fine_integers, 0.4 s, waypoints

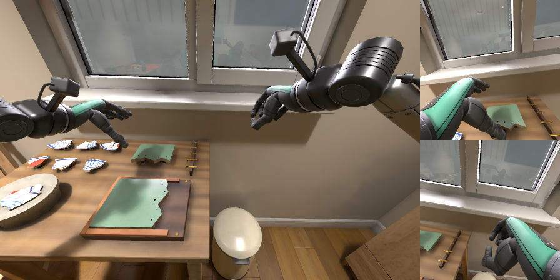R 565 -154 220, 29 42 -86, 94 -30 17, 6, tips 18 31 106, 18 61 107, 6 43 74, -10 40 66, -22 39 59. L 623 193 175, 37 -49 -79, -93 -17 -32, 96, tips 15 12 123, 21 -106 124, 4 -106 125, -13 -107 122, -28 -104 102. Base. Camera 228 -9 390, 83 -9 -55, -9 -100 3
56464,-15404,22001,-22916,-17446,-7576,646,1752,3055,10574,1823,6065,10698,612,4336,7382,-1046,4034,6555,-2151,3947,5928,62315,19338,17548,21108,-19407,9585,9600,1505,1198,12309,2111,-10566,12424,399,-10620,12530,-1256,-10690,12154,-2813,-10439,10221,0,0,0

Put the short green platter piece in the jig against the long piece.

60309,-16886,12473,-23546,-21031,-5398,781,1753,3037,10621,1792,6327,10752,612,4336,7482,-950,4032,6598,-2068,3949,5951,64935,17165,8958,20406,-21569,4889,9600,1504,1195,12310,2112,-10562,12425,399,-10616,12531,-1257,-10692,12153,-2813,-10437,10222,6,22,-1
